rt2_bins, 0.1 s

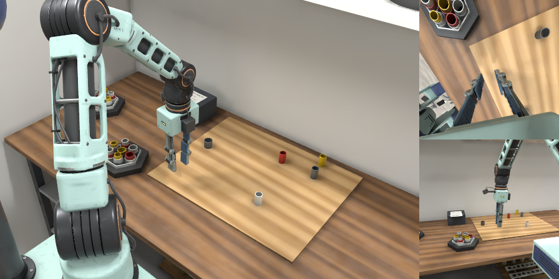R 439 178 93, 0 4 -100, 99 -12 0, 33. Base. Camera -261 -518 907, 61 51 -60, 65 -76 1

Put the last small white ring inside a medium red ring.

0 133 115 128 127 128 113 194 128 128 128
